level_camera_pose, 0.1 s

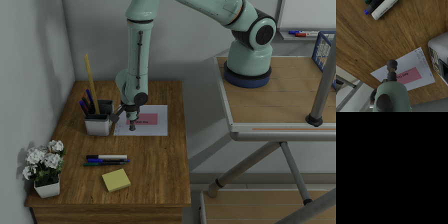R -126 806 1008, 0 100 0, -94 0 34, 40. Camera 868, 0 59 81, 100 -1 0
R469702502500600500406500534040

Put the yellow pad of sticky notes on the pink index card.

R466701489500600500406500534040
